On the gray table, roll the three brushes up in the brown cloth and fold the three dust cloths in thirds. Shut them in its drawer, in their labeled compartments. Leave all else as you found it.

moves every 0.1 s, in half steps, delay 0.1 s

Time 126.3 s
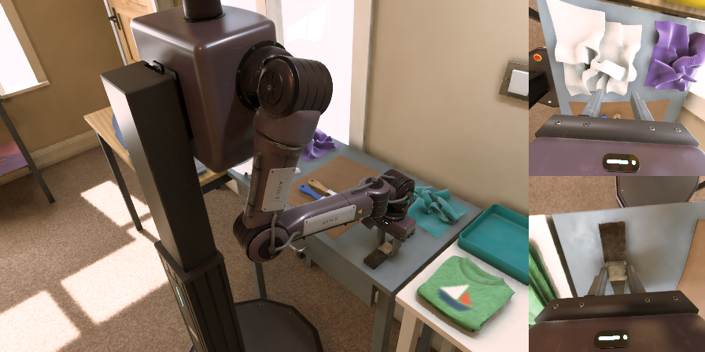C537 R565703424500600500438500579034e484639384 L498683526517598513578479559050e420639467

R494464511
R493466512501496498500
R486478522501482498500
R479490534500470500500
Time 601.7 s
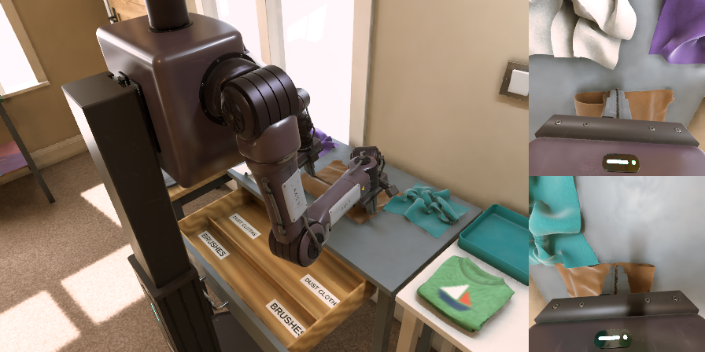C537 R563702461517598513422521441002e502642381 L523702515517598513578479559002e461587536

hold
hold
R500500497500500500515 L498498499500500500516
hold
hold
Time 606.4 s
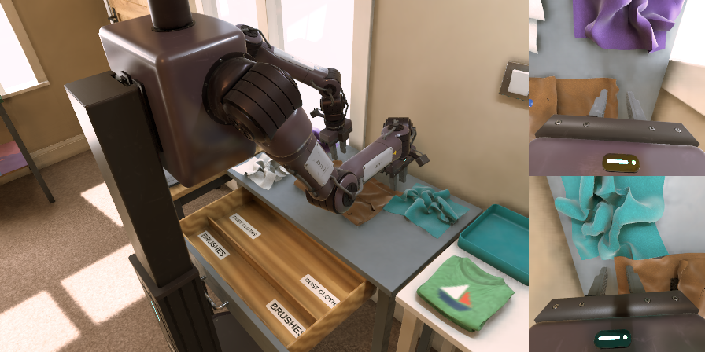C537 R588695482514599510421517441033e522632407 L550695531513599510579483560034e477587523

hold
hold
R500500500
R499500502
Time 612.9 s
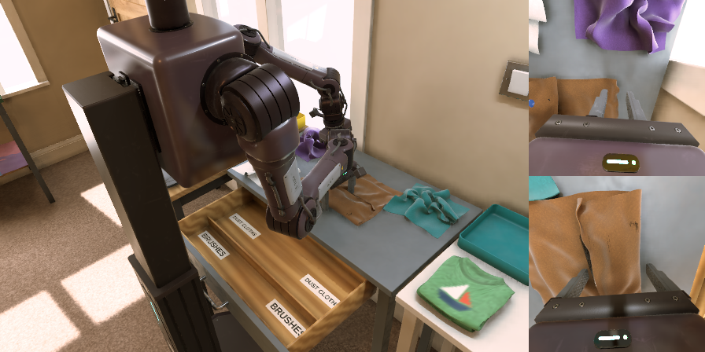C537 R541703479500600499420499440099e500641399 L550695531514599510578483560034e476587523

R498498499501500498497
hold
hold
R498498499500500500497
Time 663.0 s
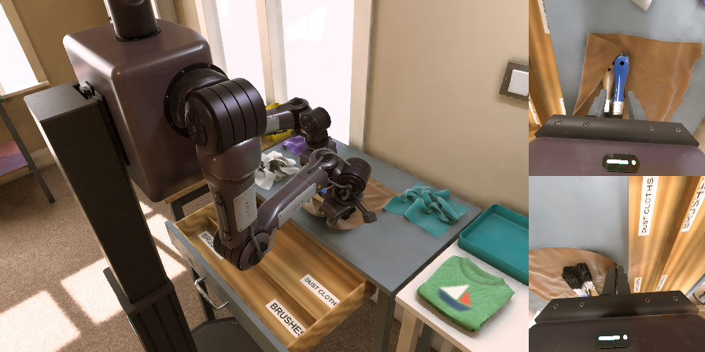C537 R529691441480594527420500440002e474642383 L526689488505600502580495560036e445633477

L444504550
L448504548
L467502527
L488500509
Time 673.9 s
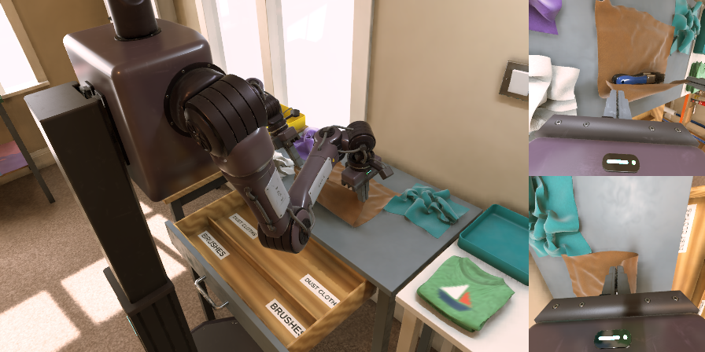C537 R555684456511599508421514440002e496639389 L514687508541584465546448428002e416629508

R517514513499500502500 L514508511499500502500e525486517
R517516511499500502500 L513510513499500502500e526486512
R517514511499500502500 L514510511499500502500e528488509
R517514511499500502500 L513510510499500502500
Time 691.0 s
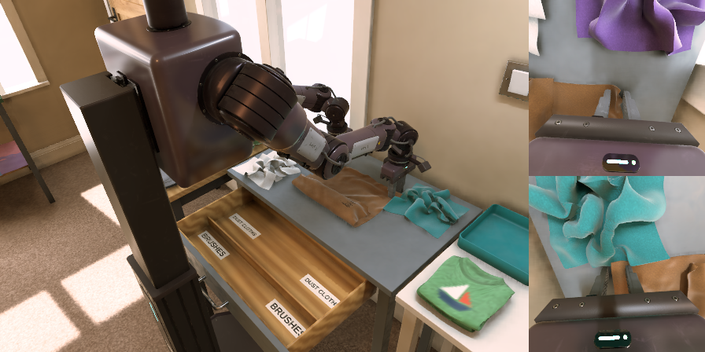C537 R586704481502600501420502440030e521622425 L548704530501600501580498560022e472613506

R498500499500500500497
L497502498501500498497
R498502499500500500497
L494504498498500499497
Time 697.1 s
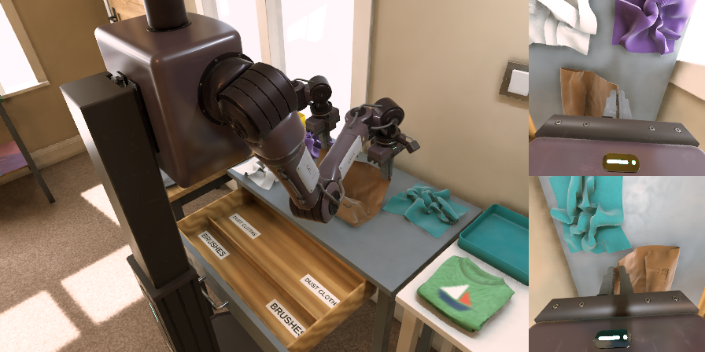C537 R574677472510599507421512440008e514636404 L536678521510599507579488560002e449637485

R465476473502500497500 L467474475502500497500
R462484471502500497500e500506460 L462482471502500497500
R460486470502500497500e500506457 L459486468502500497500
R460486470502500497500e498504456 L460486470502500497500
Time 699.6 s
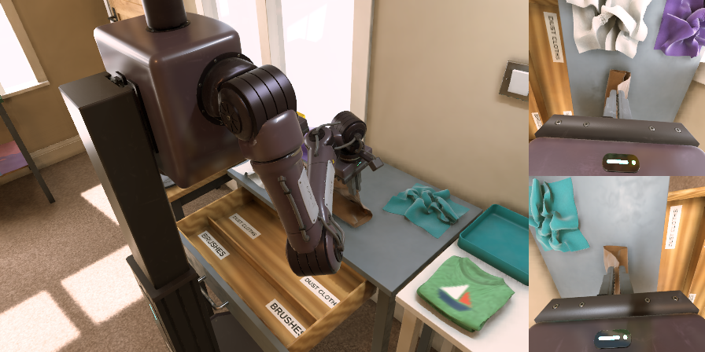C537 R546673451513599511422517440008e509639370 L510675501514598511578483560002e420642471

R473528482496500505500 L477524485496500505500
R475528481496500505500e484502491 L479524484496500505500
R475526481496500505500 L478524483496500505500
R476528482496500505500 L479526484496500505500
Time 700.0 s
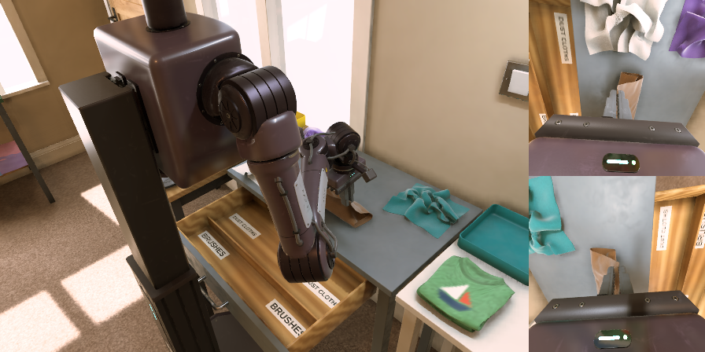C537 R540680446509599507421512440008e504639367 L505682497509599508579488560002e415642469

R480532487495500506500 L484528488496500505500
R484536491495500506500 L487532490495500506500
R490536493495500506500 L489534494494500508500
R490538493494500505500 L492534494494500508500
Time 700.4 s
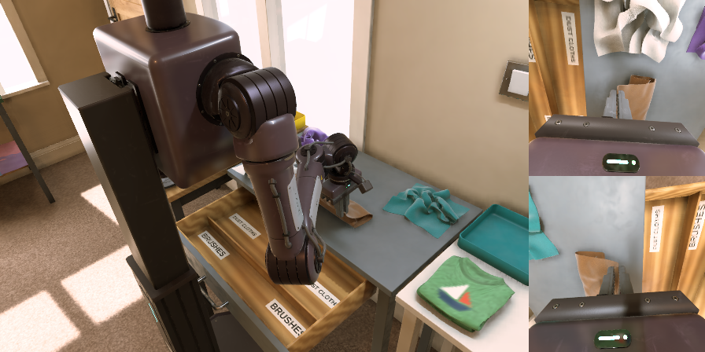C537 R537687444505600504421506439008e500640367 L502688495505600505579493560002e414642469

R490538493494500505500 L492532494495500506500
R492536494495500506500 L492532494496500505500
R495534496496500505500 L494532498498500503500
R500534500 L499532502
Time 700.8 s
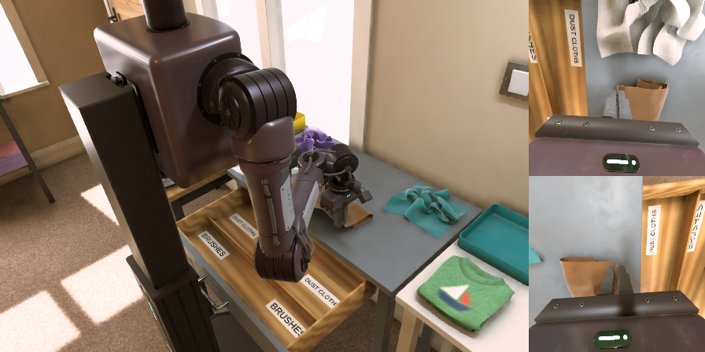C537 R536696443499600500421499439008e493642372 L501696494500600501580499560002e415642469

R505534504 L503534502
R504530505 L503530502
R500518503 L502518501
hold
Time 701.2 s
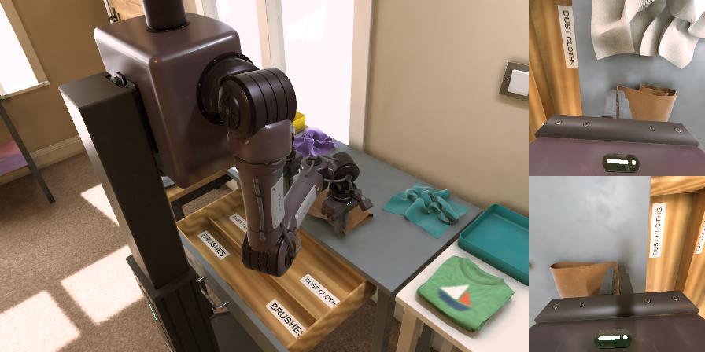C537 R537702444499600499420499439008e488642376 L502702495500600501580500560002e415642471

R500498497
L498498499
hold
hold
R500500500 L499500502
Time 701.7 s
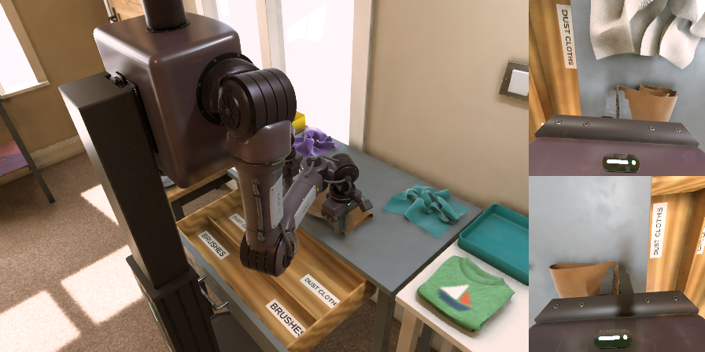C537 R537702444500600500420499439008e487642377 L502703495500600501580499560002e415642472

hold
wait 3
R498500499500500500514 L498498499500500500515
R498500499500500500512 L498500499500500500514
hold
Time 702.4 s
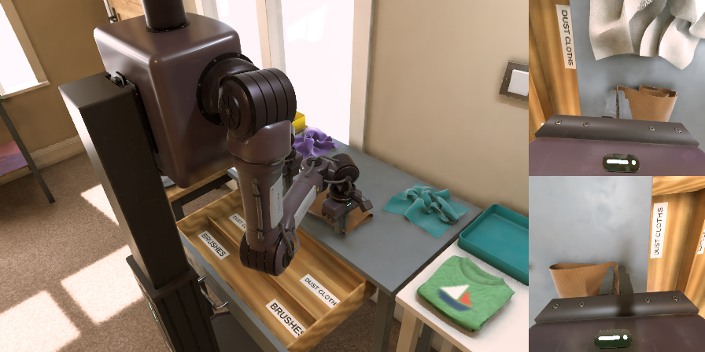C537 R537703444500600499420499439008e487642377 L502703495500600501580499560002e416642472

hold
L500498500
hold
L498498499
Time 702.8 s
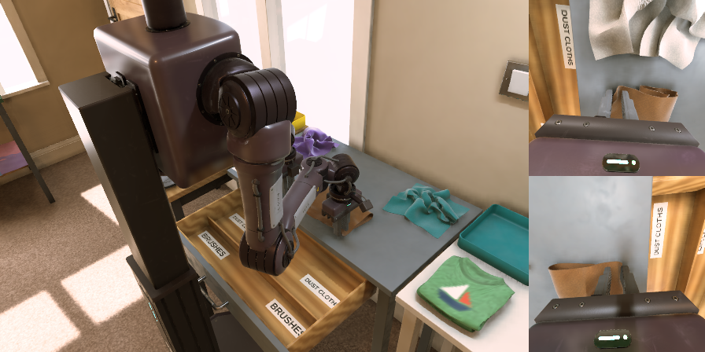C537 R537703444500600499420499439020e487642377 L502703495500600501580500560016e416642472

hold
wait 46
R492496491503500500500 L488496493498500499500
R487490485 L480492487
R488478486501502498500 L481480488
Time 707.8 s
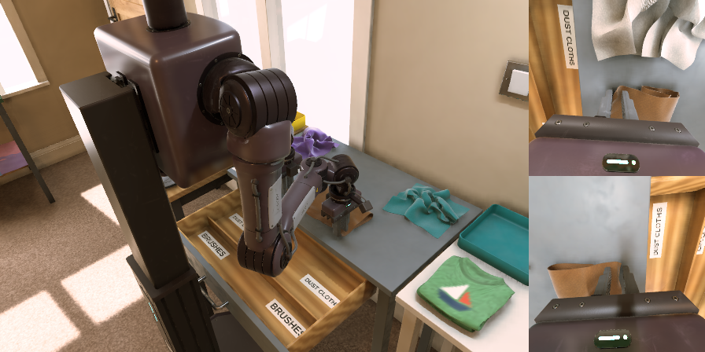C537 R536702443500600501420500439020e486642376 L500702495500600500580500561016e415642471

R496470492 L488468496499500502500
R502466494 L496464502
R502468497e542496484 L498468503
R501480498e530498493 L496480502
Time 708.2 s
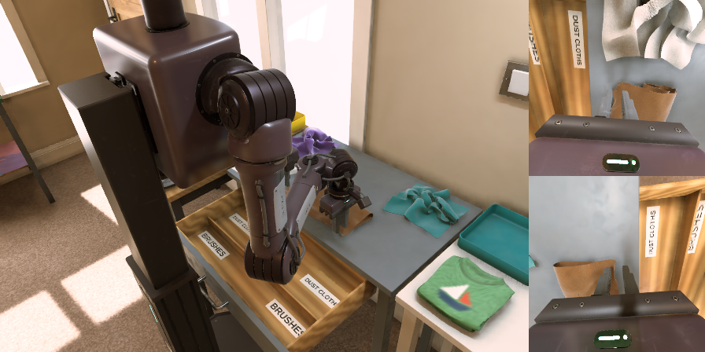C537 R535695441500600501420501440020e492641370 L498695494500600499580500560016e414642466

R498492499e511500499
Re502500501
hold
R500498503500500500540 L500498500501500498540
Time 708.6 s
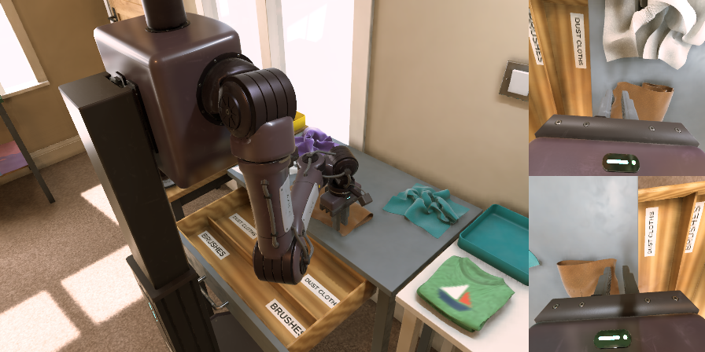C537 R535694441500600501420501440020e493641369 L498694494500600499580501560016e414642466

R513492510500500500540 L511492506501500498540
R524484518501498498540 L520486513501500498540
R529482522501498498540 L524482518502500497540
R529482525501500498540 L524482518502500497540
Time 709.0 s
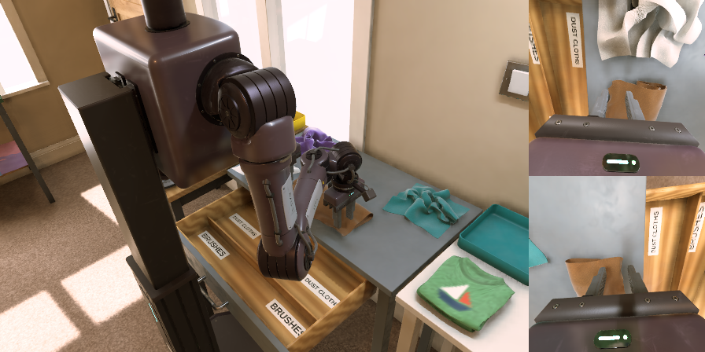C537 R540692445501600501421501439053e497641373 L502692497501600501580498560045e417642467

R527482523501500496540 L524482518504500498540
R529482522501500496539 L524482518504500498540
R530490523 L527490521501500498540
R531498526 L530498523500500497540
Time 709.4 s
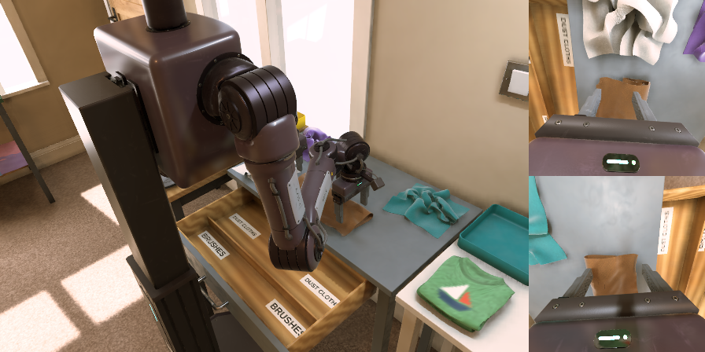C537 R546689449503600502420503439097e501641376 L507689500503600503580496560056e421642469

R532502524 L533500525501500498540
R530500523 L529500525500500500540
R516498515 L516500515500500500540
R505498504 L505498504500500500540
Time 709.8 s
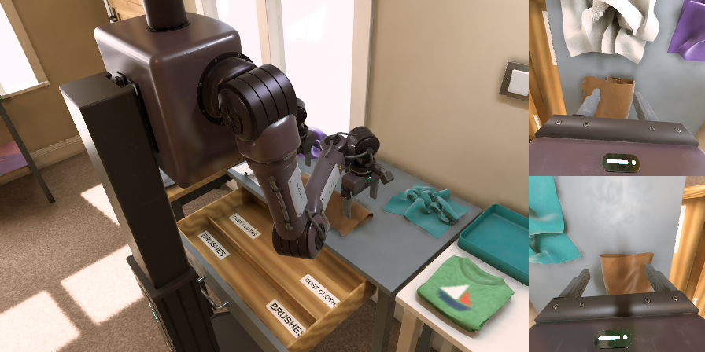C537 R553689455503600501420503439100e503641385 L514689506503600502580496560075e429642473

hold
R497498498 L497498498
hold
hold
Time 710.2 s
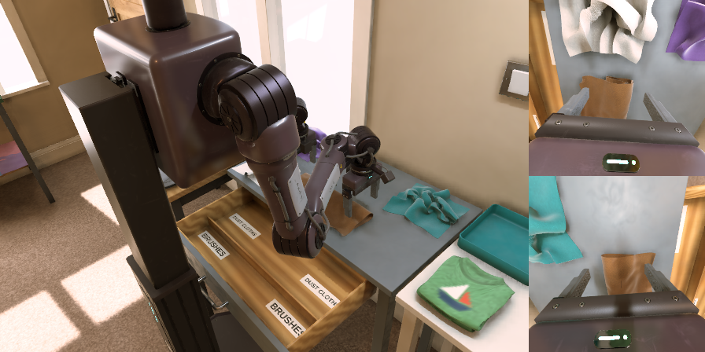C537 R553689455503600502420503439100e503641385 L514689506503600502580496560101e429642473

hold
hold
hold
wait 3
L497500498
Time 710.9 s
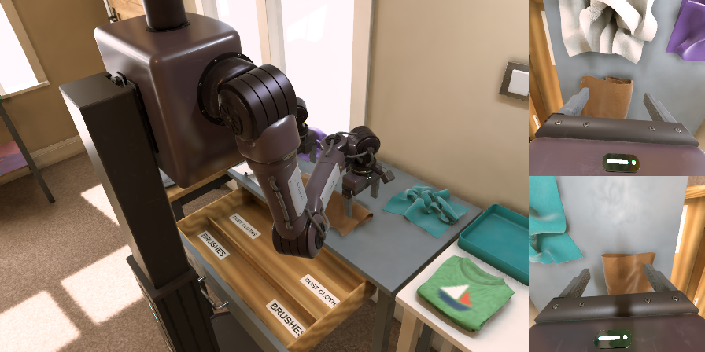C537 R553689455503600502420503439100e503641385 L514689506503600502580496560101e429642473

hold
hold
hold
R497516500499500502496 L500516500500500500496
R497534500 L502534501499500502500
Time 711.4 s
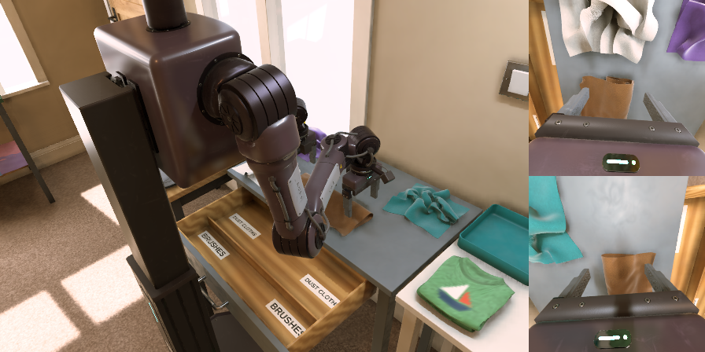C537 R553690455503600502420503439100e502641386 L514690506503600502580496560101e429642473

R496542502500500503500 L503542502
R496540502500500503500 L504540501499500502500
R497540500499500502500 L504538501499500502500
R497538500499500502500 L503536500499500502500
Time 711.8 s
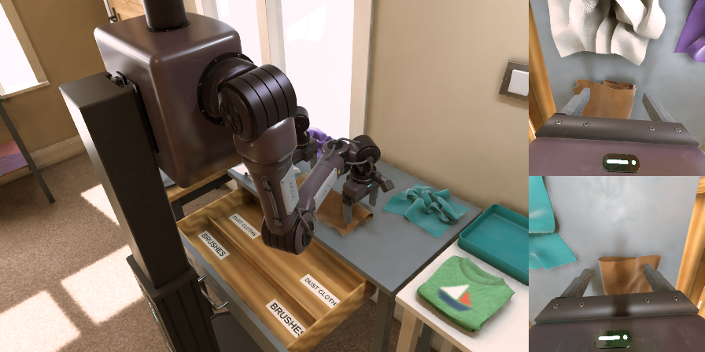C537 R553698455500600501420501439096e497642390 L515698506501600501580498560097e430642476

R496522499 L500522500499500502500
L500506500
R498498499500500500503 L498498499500500500503
R498498499500500500503
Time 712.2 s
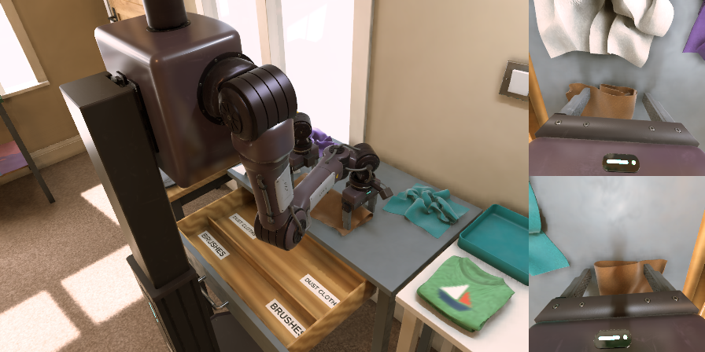C537 R552703455499600501420500439096e494642393 L515703507500600500580500560097e431642478

R500498500500500500503
R500498500500500500496
L498500499500500500496
hold
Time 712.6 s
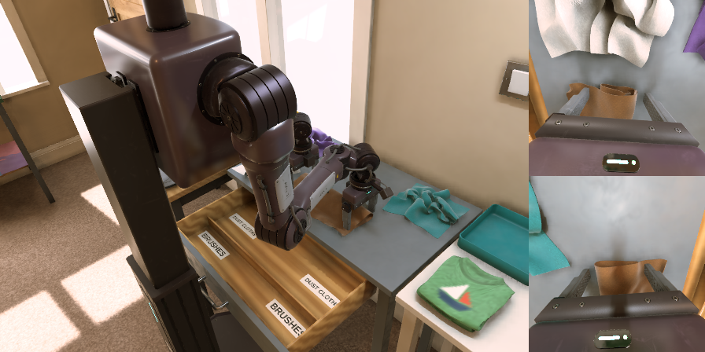C537 R552703455499600500420500439099e495642393 L515703506500600500580500560100e431642478

hold
L498498499500500500506
hold
hold
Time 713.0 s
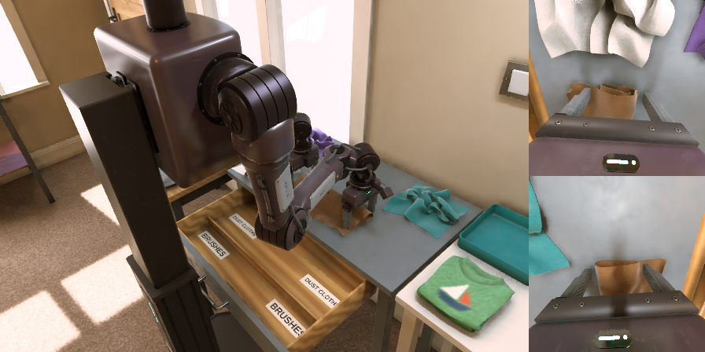C537 R552703455499600500420500439095e495642393 L515703506500600500580500560096e431642478

hold
R498500499498500499497 L498498499500500500497
hold
L500498500501500498497
R498498499
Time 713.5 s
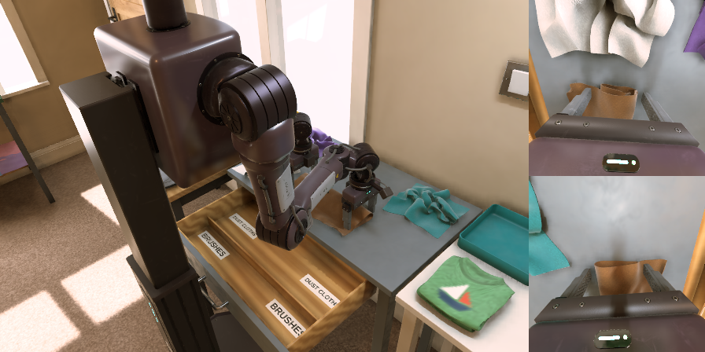C537 R552703455500600500420500439095e495642393 L515703506500600500580500560090e431642478

L498500499500500500497
R498498499502500501497
L498498499500500500497
R498498499501500498497
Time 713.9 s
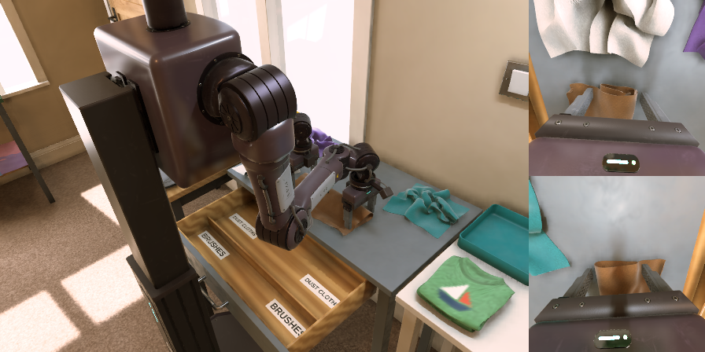C537 R552703455499600500420499439089e495642393 L515703506500600501580500560087e431642478

L498498499500500500497
R498498499500500500497
L498500499500500500497
R498500499500500500497
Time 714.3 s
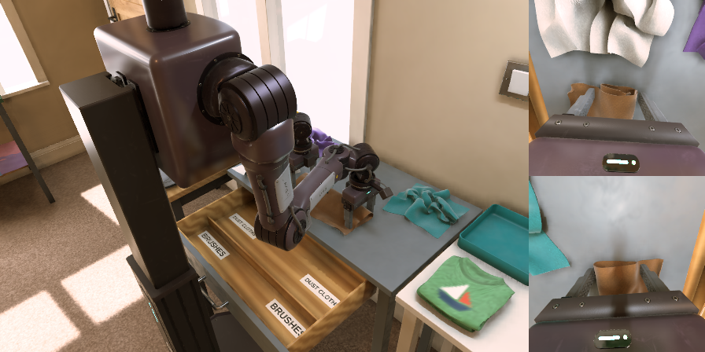C537 R552703455500600500420500439083e494642393 L515703506500600500580500560081e431642478

L498498499500500500497
R498498499500500500497
L498498499500500500497
R498498499500500500497
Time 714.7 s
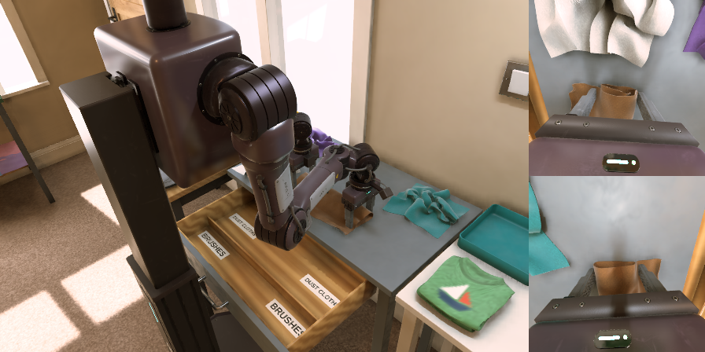C537 R552703455499600500420500439077e494642393 L515703506500600500580500560075e431642478

L498500499500500500497
R498500499500500500497
L498498499500500500497
R498498499500500500497
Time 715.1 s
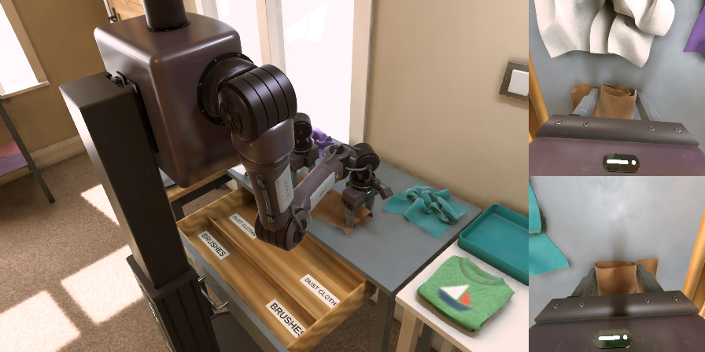C537 R552703455499600500420500439071e494642393 L515703506500600500580500560066e431642478

L498498499501500498497
R500498500501500498497
L497500500500500500497
R498498499500500500497
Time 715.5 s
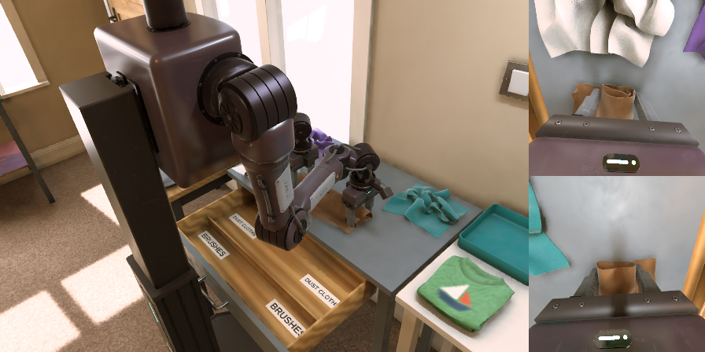C537 R552703456500600501420500439065e494642393 L515703506500600501580499560060e430642478

L500498500500500500497
R500500497500500500497
L498498499500500500497
R498498499500500500497
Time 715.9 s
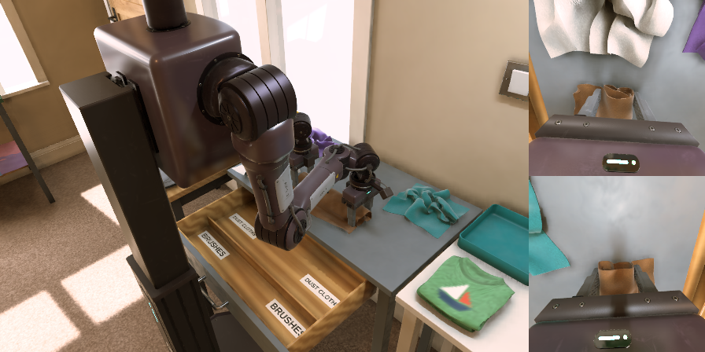C537 R552703455500600500420500439059e494642393 L515703507500600500580500560054e431642478

L498500499500500500497
R498498499500500500497
L498498499500500500497
R498500499500500500497
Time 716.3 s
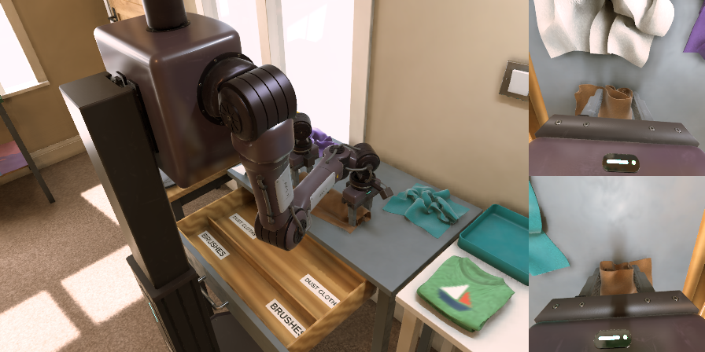C537 R552703455499600500420500439053e494642393 L515703507500600500580500560051e431642478

L498498499500500500497
R498498499500500500497
L498500499500500500497
R500498500500500500497
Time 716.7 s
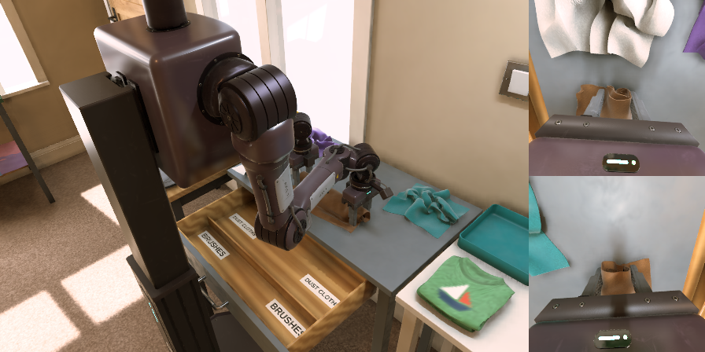C537 R552703455499600500420500439048e494642393 L515703507500600500580500560045e431642478

L498498499500500500497
R498498499501500498497
L498498499501500498497
R498500499500500500497
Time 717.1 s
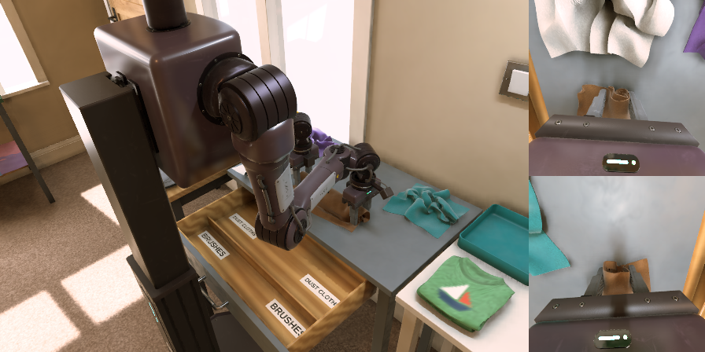C537 R553703455500600500420500439042e494642393 L515703506500600500580500560039e431642478

L498500499500500500497
R498498499500500500497
L500498500500500500497
R498498499500500500497
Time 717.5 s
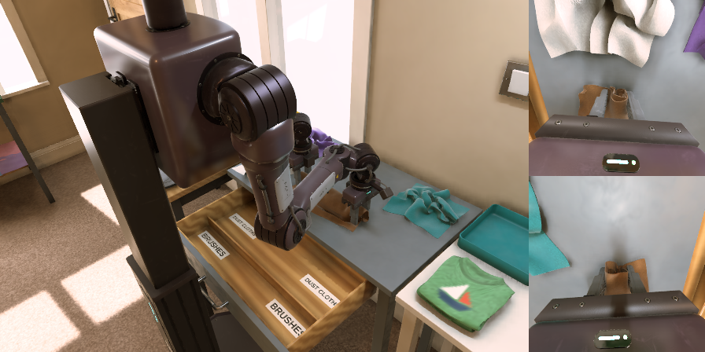C537 R552703455499600500420500439036e494642393 L515703506500600500580500560030e431642478

hold
R498498499500500500497
hold
hold
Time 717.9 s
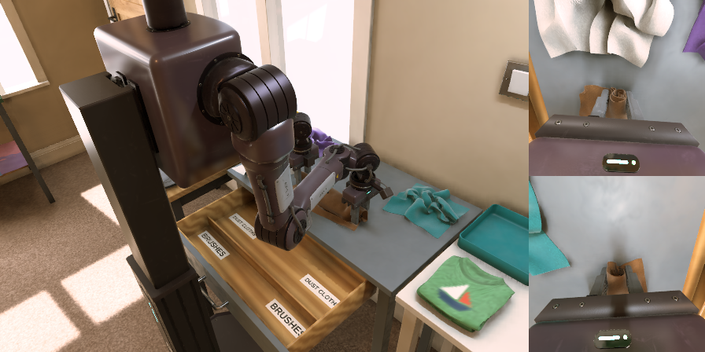C537 R552703455499600500420500439030e494642393 L515703507500600500580500560030e431642478

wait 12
R498500499500500500497 L498500499500500500497
hold
L498498499
hold
R498498499501500498497
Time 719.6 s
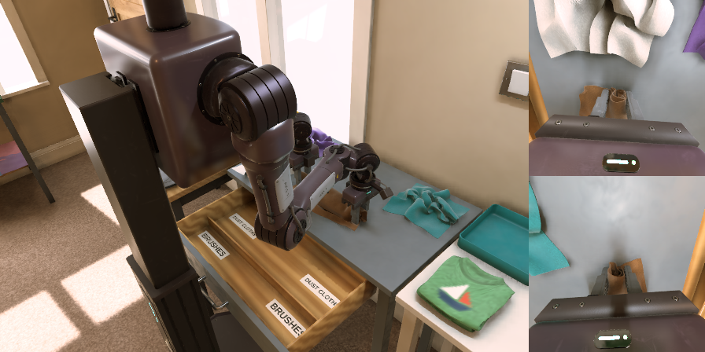C537 R552703455499600500420500439027e494642393 L515703507500600500580500560027e431642478

L498500499500500500497
R498498499498500499497
L498498499500500500497
R501500498500502500497
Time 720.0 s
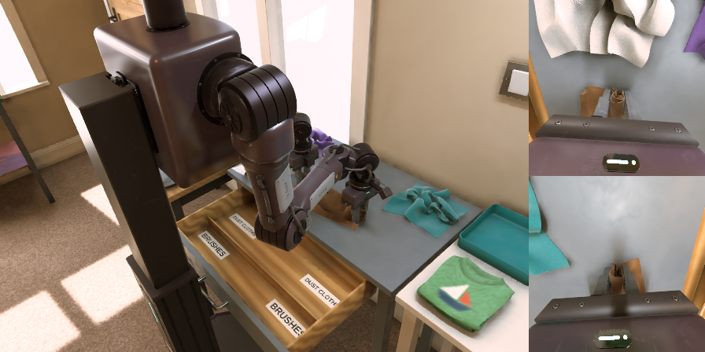C537 R552703455500600500420500439021e495642392 L515703506500600500580500560021e431642478

L498498499500500500497
R498498499500500500497
L498500499500500500497
R498498499500500500497
